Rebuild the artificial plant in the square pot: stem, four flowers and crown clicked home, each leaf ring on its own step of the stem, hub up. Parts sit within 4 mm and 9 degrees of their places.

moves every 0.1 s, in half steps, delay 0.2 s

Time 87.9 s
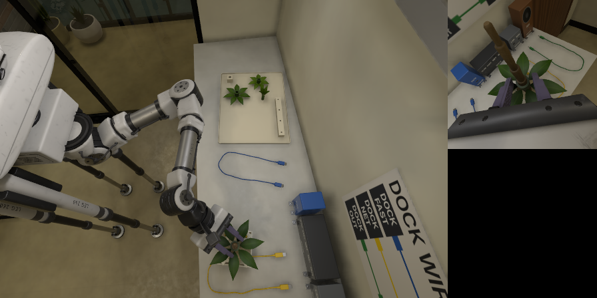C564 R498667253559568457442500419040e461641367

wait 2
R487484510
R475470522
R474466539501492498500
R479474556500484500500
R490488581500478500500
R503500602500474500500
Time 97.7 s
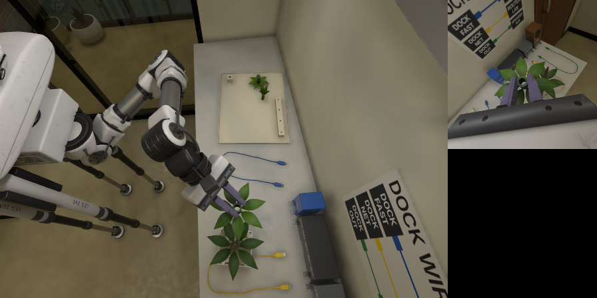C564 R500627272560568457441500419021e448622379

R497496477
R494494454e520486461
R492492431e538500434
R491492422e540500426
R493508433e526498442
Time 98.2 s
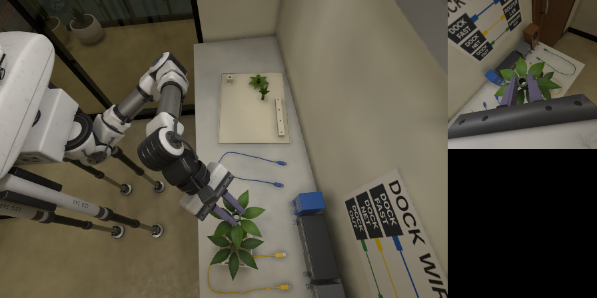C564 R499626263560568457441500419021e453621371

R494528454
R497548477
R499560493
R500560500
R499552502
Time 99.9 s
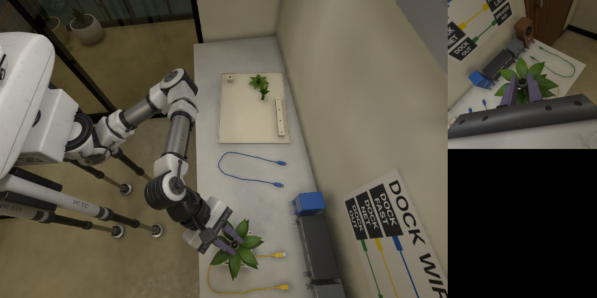C564 R498644253560568457441500419021e458628365

R500512500
R500512500
R500510500
R500510500
R500512500
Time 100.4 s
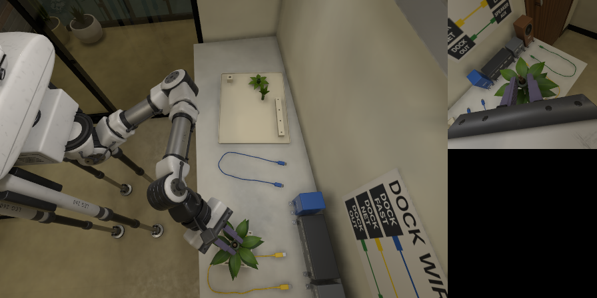C564 R498647253560568457441500419021e459629366

R500512500
R500510500
R500510500
R500510500
R500512500
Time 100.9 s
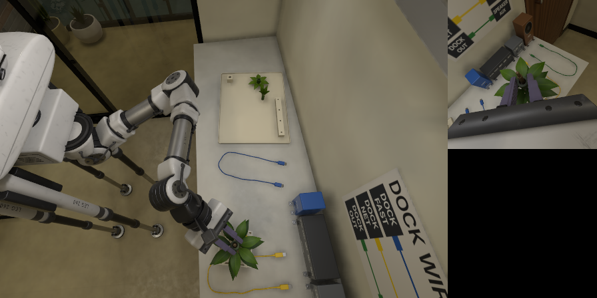C564 R498650253560568457441500419021e459631366

R500512500
R500512500
R500510500
R500510500
R500510500
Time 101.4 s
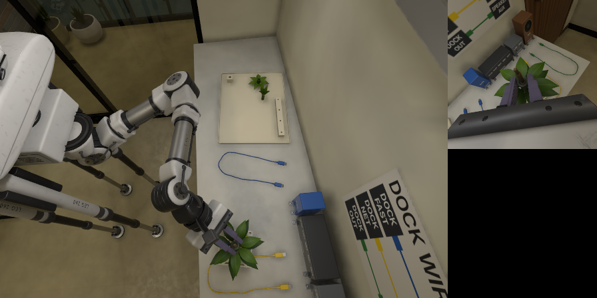C564 R498653253560568457441500419021e459632367

R500510500
R500512500
R500512500
R500510500
R500516500
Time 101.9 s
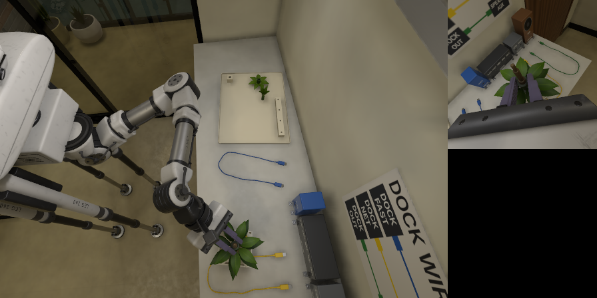C564 R498656253560568457441500419021e459633367

R500500500
hold
hold
hold
hold
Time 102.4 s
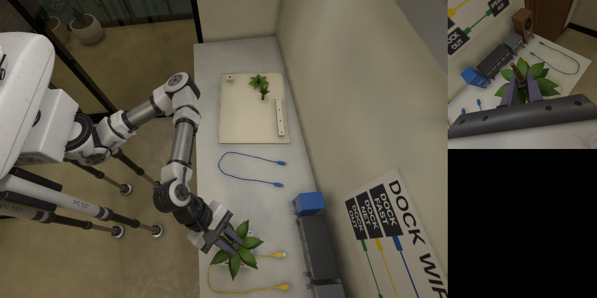C564 R498656253560568457441500419021e459633367

hold
R500500500500500500514
hold
hold
hold
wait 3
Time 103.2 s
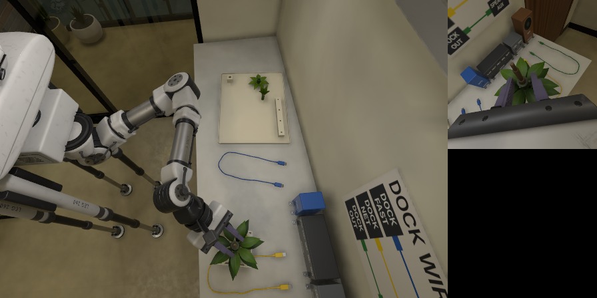C564 R498656253560568457441500419035e459633367

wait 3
R487484510
R475470522
R470466537500494500500
R475470555500488500500
R485484579500484500500
R493498598500480500500
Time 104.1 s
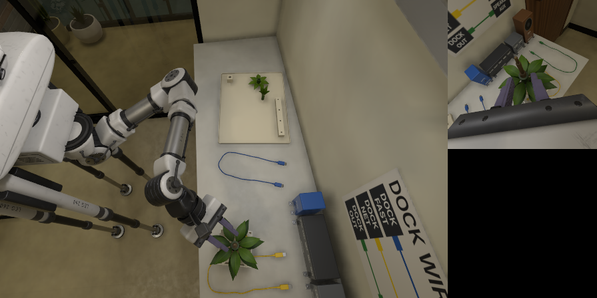C564 R493650259561568459444500417035e455630373

R499510609500480500500
R503518611500480500500
R506520610500480500500
R506522608500482500500
R508524609500482500500
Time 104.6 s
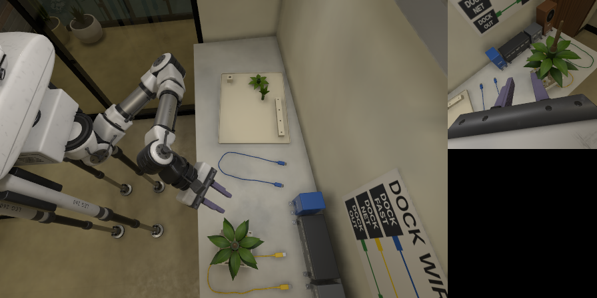C564 R492651286568567470460500409035e441634393

R507524611502482501500
R506526608502482501500
R506526608500482500500
R508528609500482500500
R508528609500482500500
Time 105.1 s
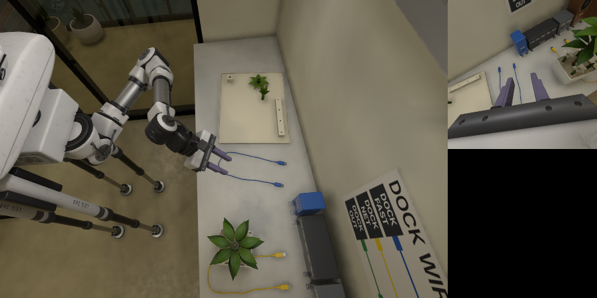C564 R494658315572567482475500403035e421644410

R508528609500482500500
R508528609500482500500
R509530607502482501500
R509530607502482501500
R511530608500482500500
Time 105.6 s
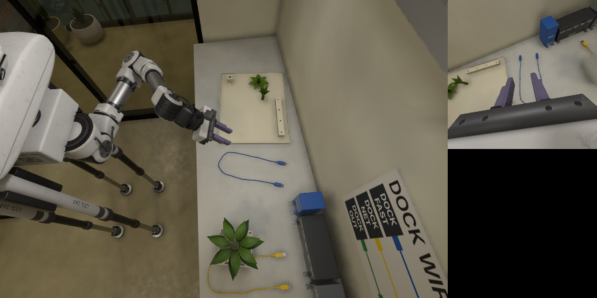C564 R496665345574567493492500400035e400656419

R512532606500482500500
R513534607500480500500
R516534606500480500500
R517534604500482500500
R519534605502482501500
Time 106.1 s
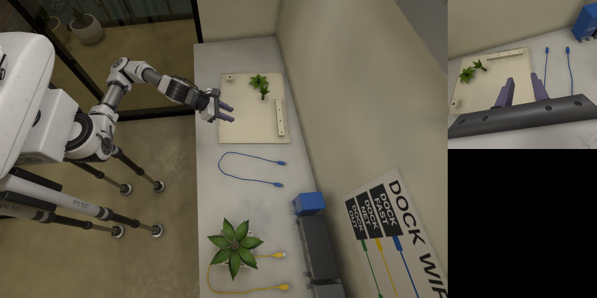C564 R499674374574567506509500400035e385665420

R521536604503482499500
R525538601501482498500
R528538600500482500500
R531540597500482500500
R537542593501482498500
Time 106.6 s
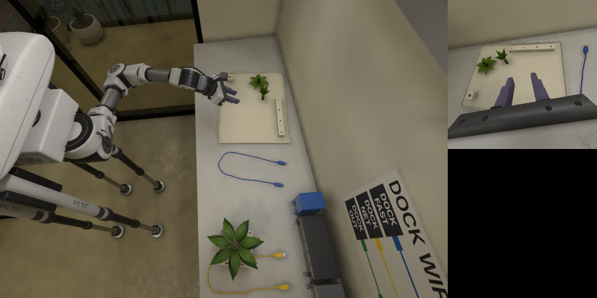C564 R505684402572567519525500403035e381671420

R542544591501482498500
R548544589502482501500
R552544585502484501500
R556546580501486498500
R557544574501488498500
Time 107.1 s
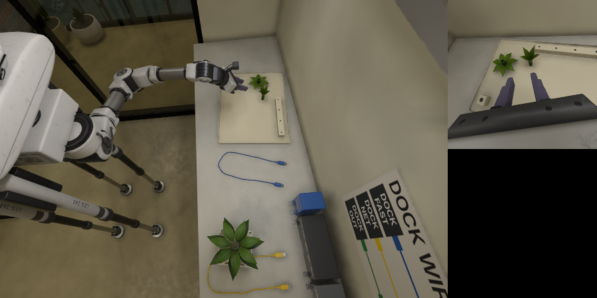C564 R516695428568567530541500409035e389675418

R550538564500490500500
R540530553
R527518538501496498500
R514510524
R508504512
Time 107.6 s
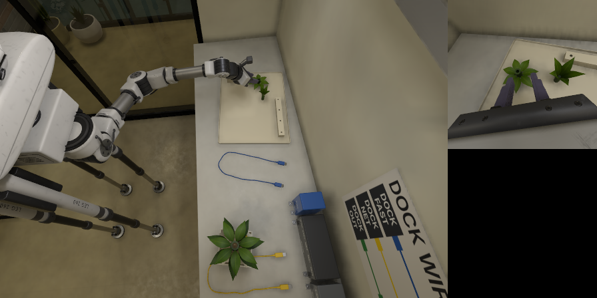C564 R528706446565567536548500412035e401677416

hold
R502498501
hold
R500500500
hold
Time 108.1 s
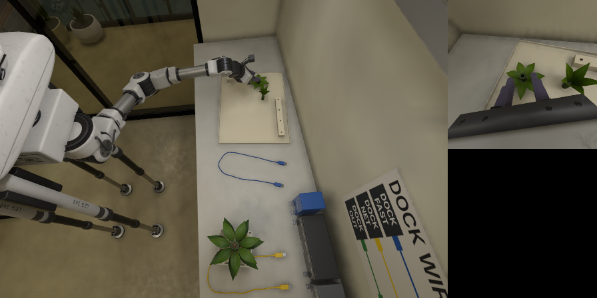C564 R530706448565566536549500413035e402677415

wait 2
R509512504500500500495
R516526509
R519534511
R519530511
R516522507
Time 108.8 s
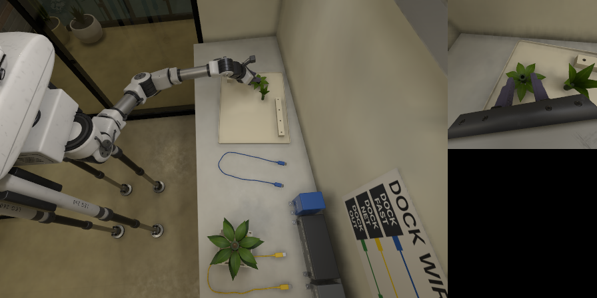C564 R532710449565567536549500413030e405679414

R511516505
hold
R502502501
R500500500
hold
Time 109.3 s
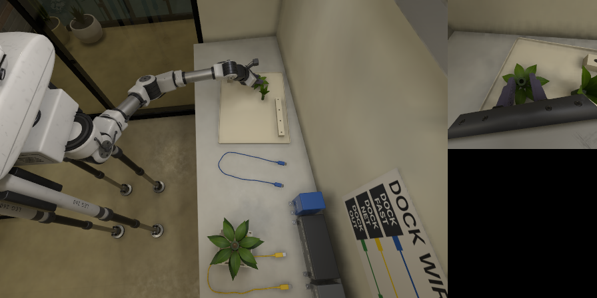C564 R535715451565566536549500413030e408680413

R500500500500500500470
hold
hold
hold
hold
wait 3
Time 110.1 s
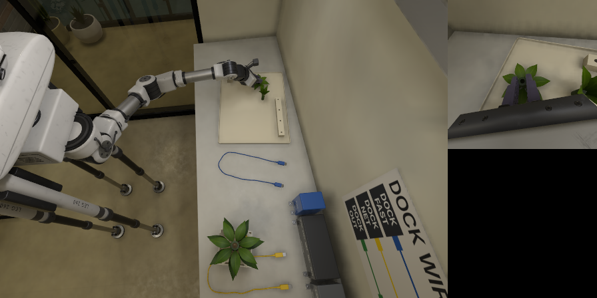C564 R535715451565566536549500413016e408680413

R499478502500502500500e498482505
R495454502500506500500
R480432506500512500500
R464420506500518500500
R451416491500522500500
R449418468500524500500
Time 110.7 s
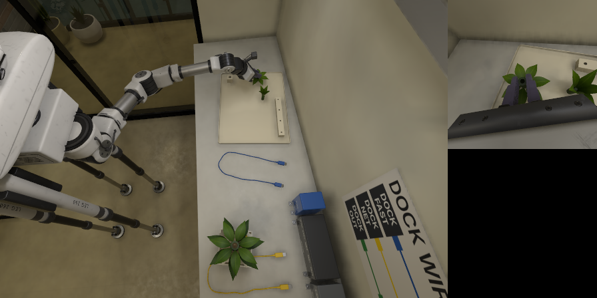C564 R531702452568566531541500409016e403673416

R454426442499524502500
R461436421497524501500
R467446408498524499500
R471452404498522499500
R477456400499520502500
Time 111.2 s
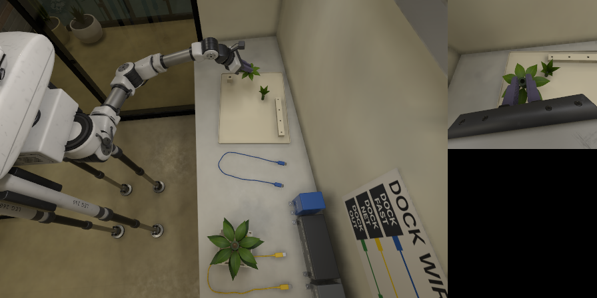C564 R519683436573566516521500402016e389668420

R480460397499520502500
R484462394500520500500
R485462392498520499500
R487466391497520501500
R489466392497518501500
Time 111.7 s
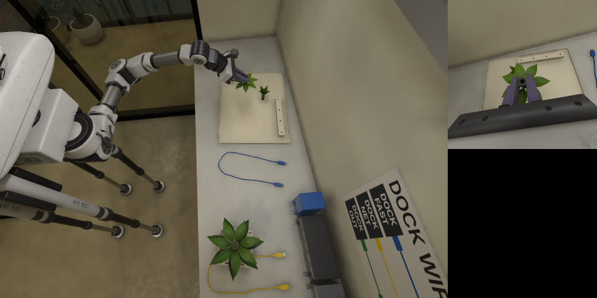C564 R514672408575566503503501400016e385664420

R489468392500518500500
R489468392500518500500
R491468393500518500500
R492470391500516500500
R491470393500516500500
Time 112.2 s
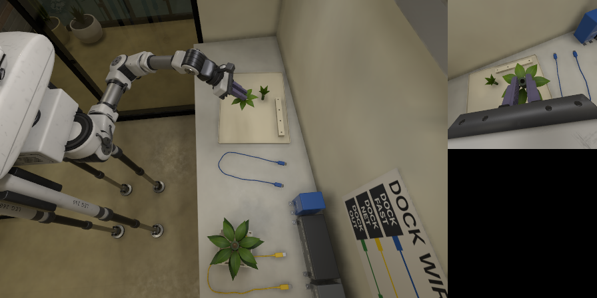C564 R511663379574566490486500401016e391658420

R491470393500516500500
R491472393497516501500
R492472391498516499500
R492470391500518500500
R491470393500516500500
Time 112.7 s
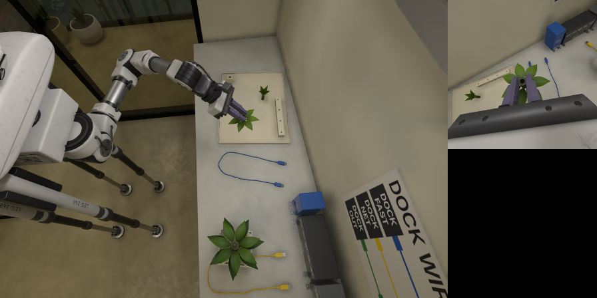C564 R508655350572566479472500404016e403650418

R491470393500516500500
R491470393500516500500
R491470393500516500500
R491470393498514499500
R491470393498514499500
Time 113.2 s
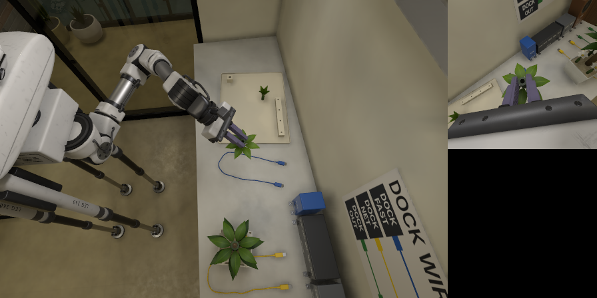C564 R506647320568567469458500409016e420640410

R488470394500514500500
R488468394500514500500
R488468396500514500500
R486468399498512499500
R487468407498510499500
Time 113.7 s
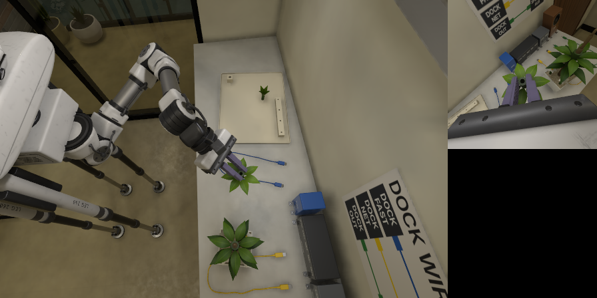C564 R503639292563567460447500415016e436628395

R488472424500508500500
R490480445
R495488467498502499500
R498492484
R499496493
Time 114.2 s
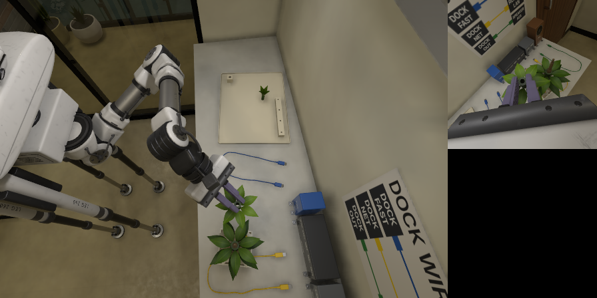C564 R500633273561567457442500419016e444621383

hold
R498500499
R500500500
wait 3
R496490485e514504482
R492480468e529508465
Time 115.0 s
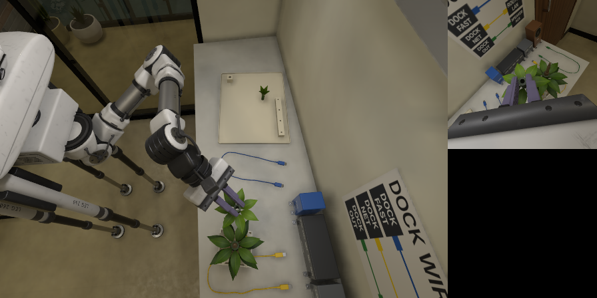C564 R500632272561566456442500419016e445620382

R491470448e535500446
R491466437501500498500e542500431
R493480433e535494432
R497496439500500500500e523490444
R499512458
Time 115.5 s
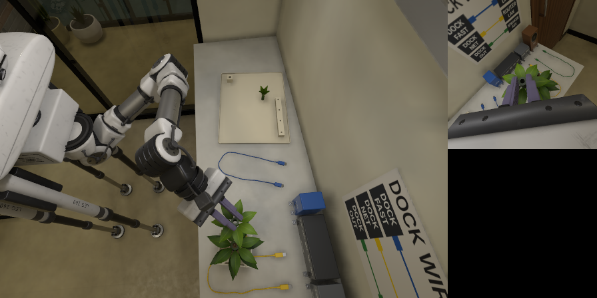C564 R498626261561566456441500419016e454621368

R500520476
R500518489
R499512497
hold
R500502500
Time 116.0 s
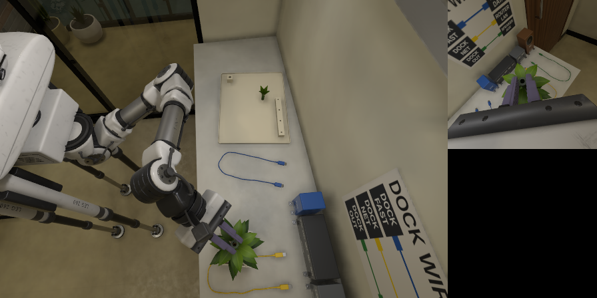C564 R498629252561566456442500419016e456621363

hold
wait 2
R500502500
R499508502
R501510503
R502512501
